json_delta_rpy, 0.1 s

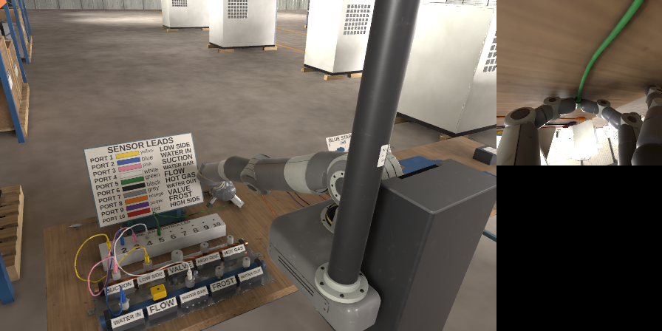R 850 -133 9, 28 -56 -78, 95 28 14, 6, tips 0 -18 158, 30 116 164, 0 12 159, -30 107 171. Base. Camera -364 541 898, 76 -47 -45, -51 -86 3

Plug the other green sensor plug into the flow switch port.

{"arm": {"position": {"x": 0.6, "y": -0.3, "z": 2.9}, "grip": 0.00, "index": {"index_x": 0.0, "index_y": -1.1, "index_z": 0.8}}}
